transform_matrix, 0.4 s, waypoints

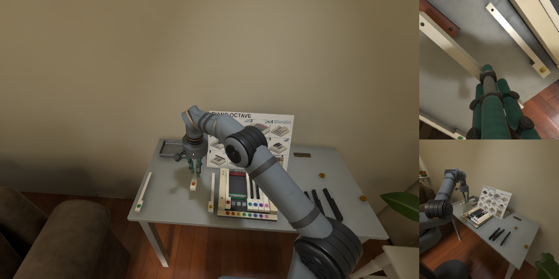R 563 279 119, 2 2 -100, -1 -100 -2, 23. Base. Camera 24 175 800, 74 6 -67, 8 -100 0
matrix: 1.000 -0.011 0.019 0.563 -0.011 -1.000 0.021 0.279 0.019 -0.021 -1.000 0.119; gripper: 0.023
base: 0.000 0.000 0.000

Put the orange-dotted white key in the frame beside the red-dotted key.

matrix: 1.000 -0.010 0.008 0.532 -0.010 -1.000 0.009 0.125 0.007 -0.009 -1.000 0.114; gripper: 0.016
